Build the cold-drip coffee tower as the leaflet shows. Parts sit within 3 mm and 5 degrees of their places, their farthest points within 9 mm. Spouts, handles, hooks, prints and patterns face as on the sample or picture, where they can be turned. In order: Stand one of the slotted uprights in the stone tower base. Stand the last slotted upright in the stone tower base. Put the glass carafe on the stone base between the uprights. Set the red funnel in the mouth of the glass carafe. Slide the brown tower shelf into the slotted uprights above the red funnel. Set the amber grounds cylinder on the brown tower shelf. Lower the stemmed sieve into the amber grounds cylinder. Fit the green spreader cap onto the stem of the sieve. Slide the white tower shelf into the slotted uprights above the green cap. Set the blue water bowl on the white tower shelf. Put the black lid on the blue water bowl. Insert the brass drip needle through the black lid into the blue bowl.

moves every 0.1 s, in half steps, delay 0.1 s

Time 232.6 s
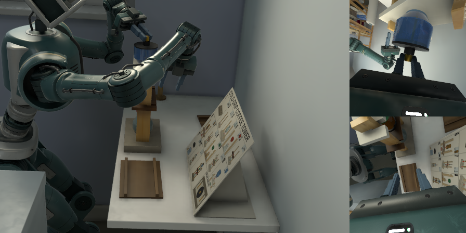C525 R503648622479592532598519510045e476620546 L485624673565542437570499571019e443662750

hold
hold
hold
hold
L502476499
L510456500500500500530
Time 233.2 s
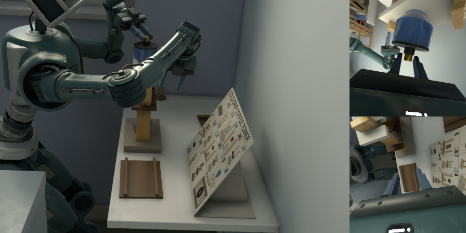C525 R503648622479592532598519510045e476620546 L485622673565542437570499571030e444660750

L542450498
L576456497
L589460497
L582466498499500498500
L559476498
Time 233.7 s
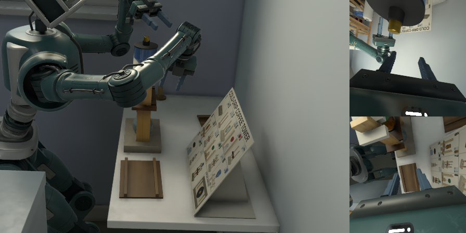C525 R503648622479592532598519510045e476620546 L502610672565542436570500571060e451650744

L534488499
L514494499
hold
hold
hold
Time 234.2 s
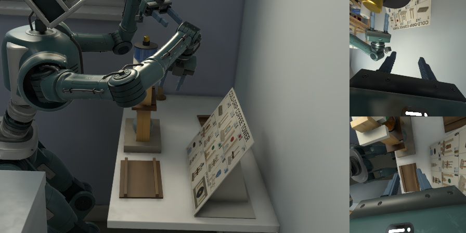C525 R503648622479592532598519510045e476620546 L507609672565542437570499571060e452649743

hold
hold
hold
hold
hold
